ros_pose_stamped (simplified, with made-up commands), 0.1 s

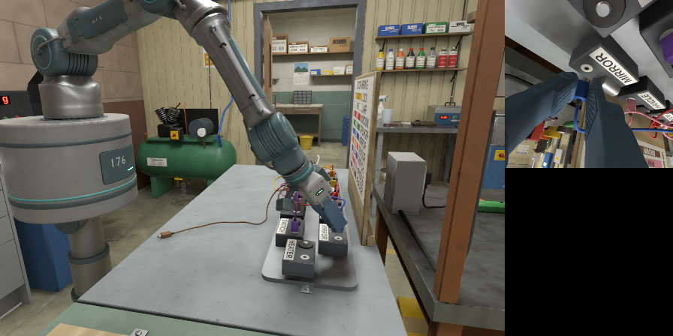R 767 -96 946, 50 32 -80, -51 86 3, 15. Base. Camera 735 -749 1237, -22 94 -25, 97 22 -2
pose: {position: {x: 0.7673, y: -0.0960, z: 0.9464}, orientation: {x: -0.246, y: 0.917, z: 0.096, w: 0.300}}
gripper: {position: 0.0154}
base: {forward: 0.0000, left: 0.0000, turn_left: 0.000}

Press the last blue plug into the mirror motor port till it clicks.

pose: {position: {x: 0.7666, y: -0.0966, z: 0.9369}, orientation: {x: -0.247, y: 0.916, z: 0.095, w: 0.300}}
gripper: {position: 0.0002}
base: {forward: 0.0000, left: 0.0001, turn_left: 0.000}
